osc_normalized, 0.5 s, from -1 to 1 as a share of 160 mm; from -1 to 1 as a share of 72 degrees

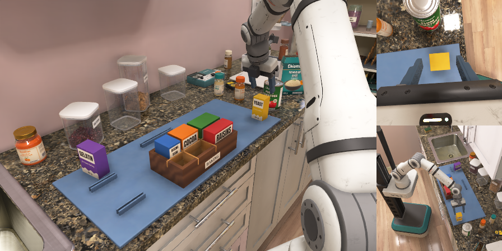R 672 -313 135, 15 -36 -92, -92 -38 0, 65. Camera -93 297 503, 81 -33 -48, -39 -92 -2

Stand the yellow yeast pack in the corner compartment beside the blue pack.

[0.005, -0.012, -0.073, 0.002, 0.003, -0.003, -0.18]
